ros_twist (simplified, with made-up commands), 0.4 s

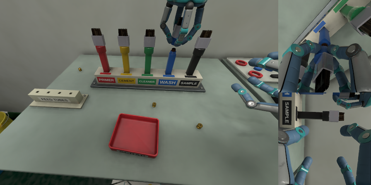R 384 -186 142, 82 57 -6, 44 -54 72, 68, tips 0 -41 123, 41 0 123, 0 41 123, -41 0 123. L 478 -19 166, 1 1 -100, -15 99 1, 20, tips 0 15 122, 17 0 123, 0 -19 123, -17 0 123. Base. Head 12 46. Camera 155 17 268, 68 15 -72, 22 -98 0

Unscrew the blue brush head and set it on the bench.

right_twist: {linear: {x: 0.000, y: 0.000, z: 0.000}, angular: {x: 0.00, y: 0.00, z: 0.00}}
right_gripper: {position: 0.068}
right_thumb: {thumb_x: 0.000, thumb_y: 0.000, thumb_z: 0.000}
right_index: {index_x: 0.000, index_y: 0.000, index_z: 0.000}
right_middle: {middle_x: 0.000, middle_y: 0.000, middle_z: 0.000}
right_ring: {ring_x: 0.000, ring_y: 0.000, ring_z: 0.000}
left_twist: {linear: {x: -0.002, y: -0.001, z: 0.052}, angular: {x: 0.00, y: 0.00, z: 0.00}}
left_gripper: {position: 0.005}
left_thumb: {thumb_x: 0.000, thumb_y: 0.000, thumb_z: 0.000}
left_index: {index_x: 0.000, index_y: 0.000, index_z: 0.000}
left_middle: {middle_x: 0.000, middle_y: 0.000, middle_z: 0.000}
left_ring: {ring_x: 0.000, ring_y: 0.000, ring_z: 0.000}
cmd_vel: {linear: {x: 0.000, y: 0.000}, angular: {z: 0.000}}
head: {pan: 0.00, tilt: 0.00}
